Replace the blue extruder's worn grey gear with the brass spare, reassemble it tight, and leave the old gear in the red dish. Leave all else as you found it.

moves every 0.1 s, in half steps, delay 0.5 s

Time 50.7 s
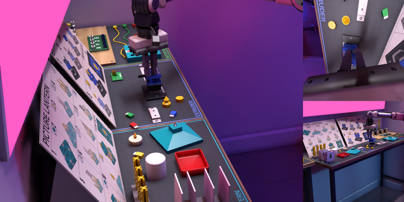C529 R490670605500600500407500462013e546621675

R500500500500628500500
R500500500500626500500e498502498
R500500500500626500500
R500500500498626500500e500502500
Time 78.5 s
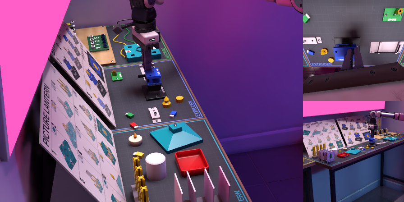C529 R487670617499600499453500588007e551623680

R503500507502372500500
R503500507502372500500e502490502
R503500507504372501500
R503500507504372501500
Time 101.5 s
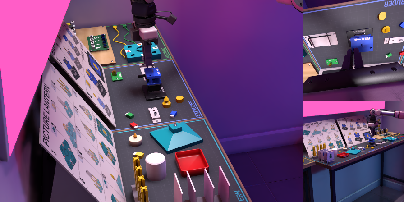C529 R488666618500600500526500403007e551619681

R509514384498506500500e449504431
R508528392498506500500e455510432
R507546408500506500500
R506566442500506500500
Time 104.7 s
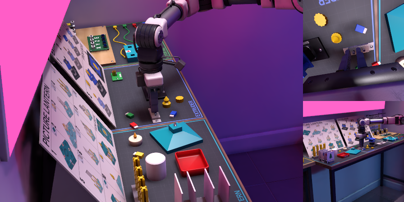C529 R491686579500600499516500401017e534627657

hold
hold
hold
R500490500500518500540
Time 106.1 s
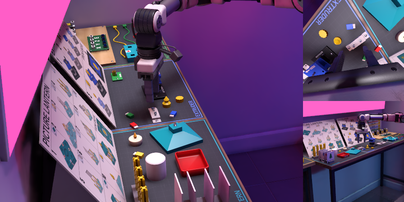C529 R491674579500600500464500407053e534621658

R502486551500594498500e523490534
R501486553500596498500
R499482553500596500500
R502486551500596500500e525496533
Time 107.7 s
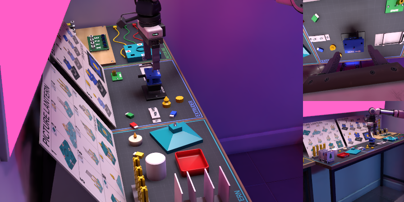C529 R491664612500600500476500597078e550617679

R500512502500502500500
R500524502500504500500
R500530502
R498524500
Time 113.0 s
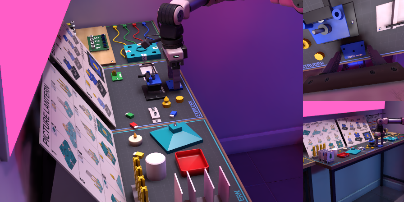C529 R508686621500600500485500599074e565630690

R439444463
R448458471
R466486482
R485512491
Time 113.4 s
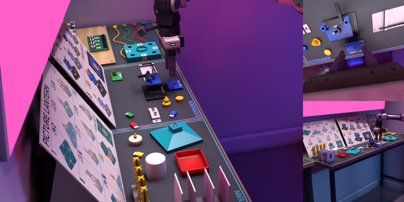C529 R505674619500600500485500599043e562625689

R498522498
R500514500
R500506500
hold
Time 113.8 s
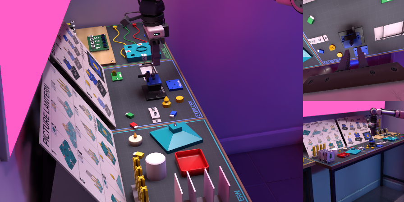C529 R494663613501600500485500599021e552618681

hold
hold
R500518500e500502500
R500534500
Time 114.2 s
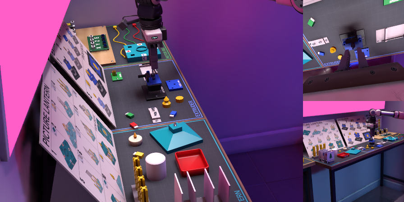C529 R493666612500600500485500599021e550619680

R500540500
R498532498
R500524500
R500514500
R500506500
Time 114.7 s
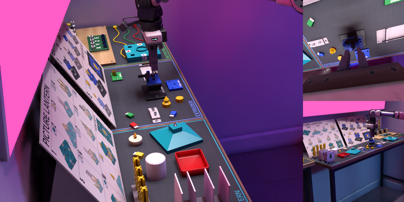C529 R493669612500600500485500599021e550620680

hold
hold
hold
R500500500500500500479
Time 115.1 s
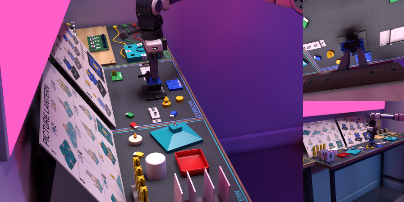C529 R493675612500600500485500599021e551623680

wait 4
R500500500
hold
hold
R500492500
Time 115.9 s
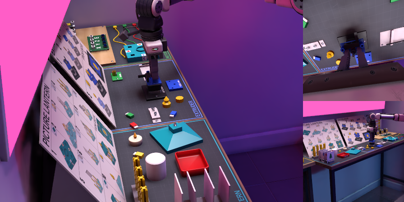C529 R492675612500600500485500599021e551623680

R500480500
R500470500
R500466500
R500466500
R500466500
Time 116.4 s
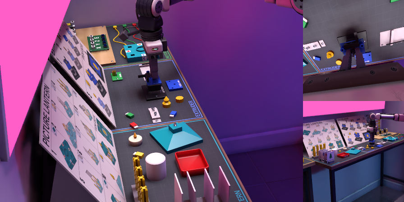C529 R492675612500600500485500599013e551623680

R504466490
R506464475
R511472445
R518488416e463482457
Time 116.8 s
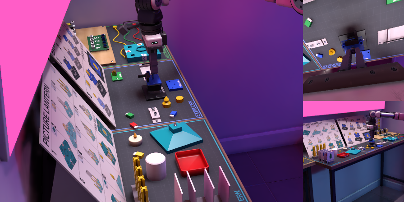C529 R492669612500600500485501599013e550621680

R524502394e454490446
R527508387e452494437
R528508383e449498427
R528512383e452504423
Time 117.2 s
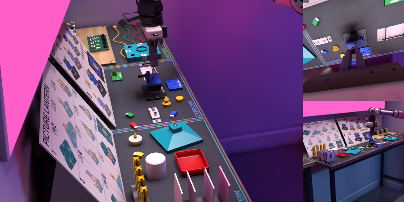C529 R493662609500600500485500599013e549618679

R526508383e455498417
R525506385
R527506385
R528508383
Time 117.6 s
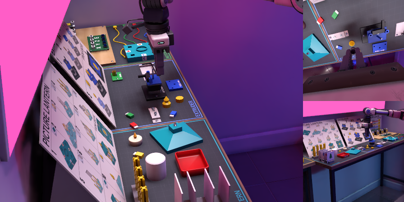C529 R498662588500600500485500599013e540616668

R528510383e472496402
R527510385
R525506385
R528508383
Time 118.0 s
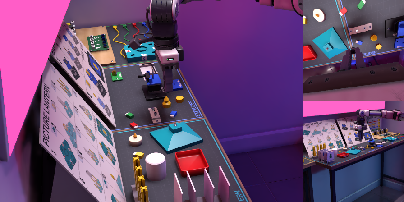C529 R503664565500600500485500599013e531616652

R526508383e496500392
R527508385e502498389
R523518398e508500406
R519540420
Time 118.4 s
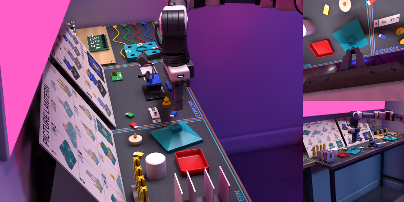C529 R508666541501600500485500599013e525615632

R511550449
R506550477
R501538496
R498524502
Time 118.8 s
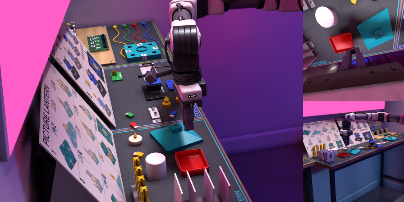C529 R513667518501600500485500599013e523616609

R500512502
R500504500
hold
hold
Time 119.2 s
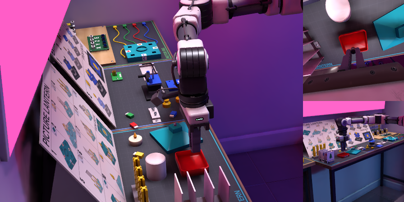C529 R515677509500600500485500599013e525620598

R499514506
R498528510
R498536510
R499530504
R500522500
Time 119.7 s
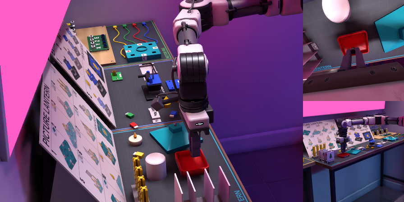C529 R515679509500600500485500599013e525622598

R500514500e500500500
hold
R500502500
hold
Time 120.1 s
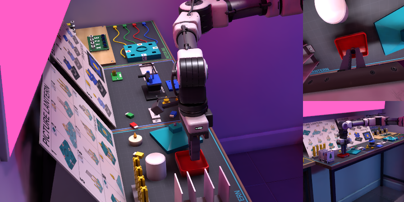C529 R514683511500600500485500599013e525624600

hold
R500502500500500502511
hold
hold
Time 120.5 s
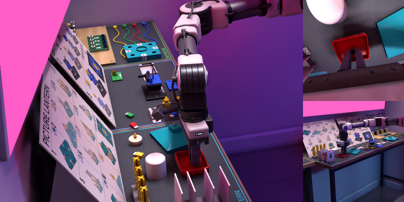C529 R515687511500600500485500599013e525625600

hold
hold
hold
hold
hold
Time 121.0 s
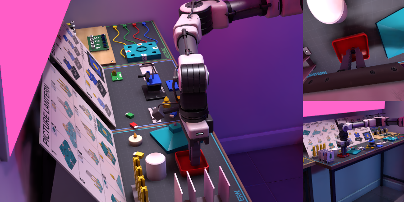C529 R515687511500600500485500599013e525625600

R500488500
R500466500
R497440506500502500500
R493420519500508498500e495460515
R483422544500512498500e491460539
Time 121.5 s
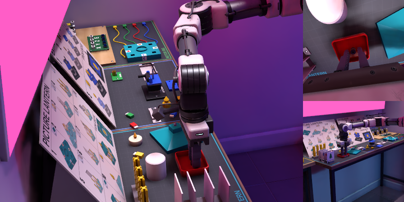C529 R515687511500600500485500599024e525625600

R467444574500512500500e492468570
R458470596500512500500
R454488608500512500500
R454492608500510500500
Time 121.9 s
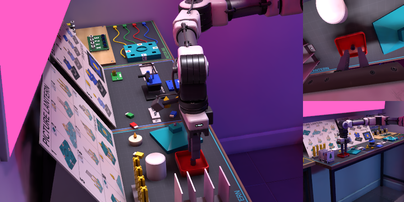C529 R514679511500600500486500599024e525623600

R454498608502510500500e508502597
R454498608502510498500e513496591
R454498608502512498500e516496586
R456500608500512500500e520500585
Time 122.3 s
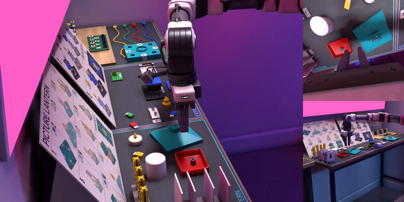C529 R508669527500600500494500600024e523617612

R454496608500510500500e525498583
R453496610500510500500e527500580
R453494610500510500500e529500572
R454496608502512500500e528500563
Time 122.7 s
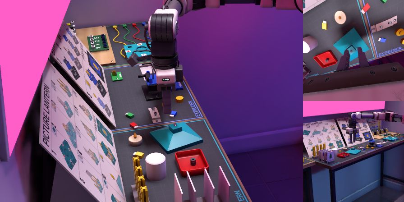C529 R499668548500600500501500600024e525617632

R454498608502512500500e529502560
R452494607500510500500
R453498610500510500500
R454498608500510500500
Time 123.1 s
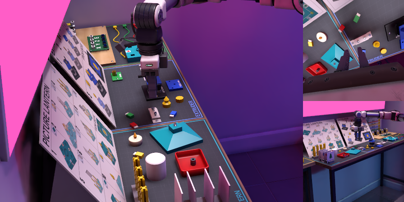C529 R490667570500600499509501600024e530617648

R454496608502512500500
R454496608502512500500
R456496608500510500500
R454496608500510500500
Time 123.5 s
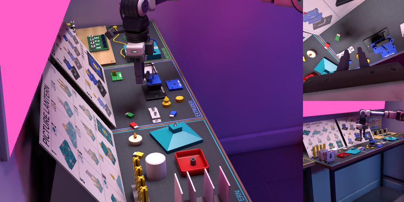C529 R481667592500600499516501599024e536617661

R453496610500512500500
R454500608502512500500
R456504608502512500500
R463524587502510500500e503488507
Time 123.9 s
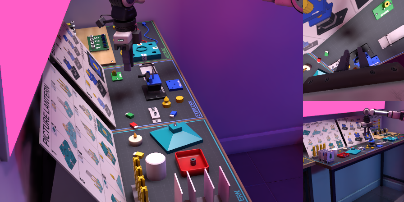C529 R472666614500600500524500597024e541618669

R477556555500510502500e503500507
R488570524500508502500
R497562508500506500500
R498538500
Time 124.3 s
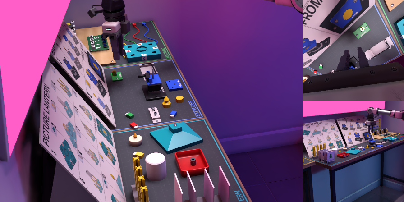C529 R463666636500600500531500595024e544619672

R500524498
R500512500
hold
hold
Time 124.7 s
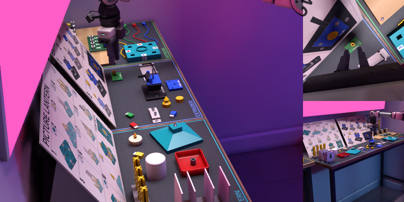C529 R459676646500600499538501593024e544620673

hold
R500512498
R498524498
R500530498
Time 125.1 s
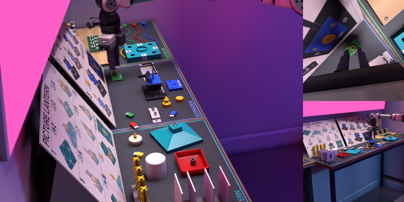C529 R459680646500600500538500592024e544623673

R500522500
R500514500
hold
R500504500
hold
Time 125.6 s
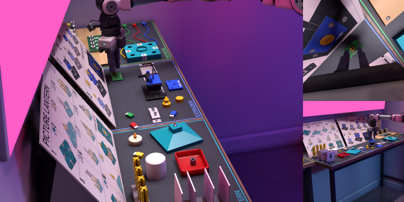C529 R459683646500600500538500592024e544624673

hold
hold
R500500500500500500476
hold
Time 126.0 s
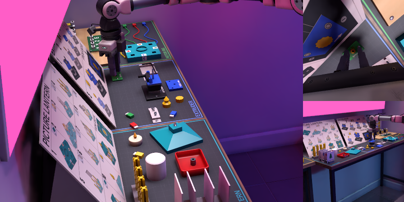C529 R459686646500600500538500592024e544626673

hold
hold
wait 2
R500488500
R500466498500496500500
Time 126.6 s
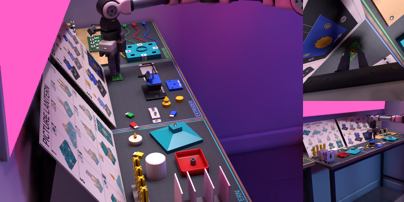C529 R459686646500600500538500592014e544626673

R510440488500488500500e503466507
R529424470500478500500e511456516
R551428452500470500500
R570446435500468500500
R580458422500468498500
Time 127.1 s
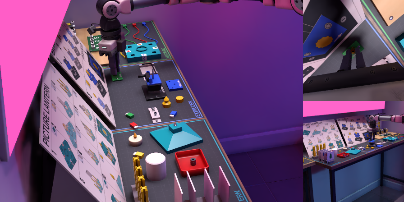C529 R459685646500600500538500592013e544626673

R585462417500470498500
R585464417500470498500
R585466419498470500500
R575474427498472498500e505484505
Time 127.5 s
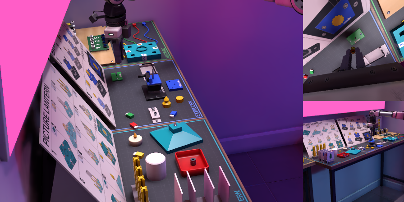C529 R466671639500600500523500597013e546619676

R558490443498474498500e498486498
R539508462500480498500
R517522481500488500500
R505520495
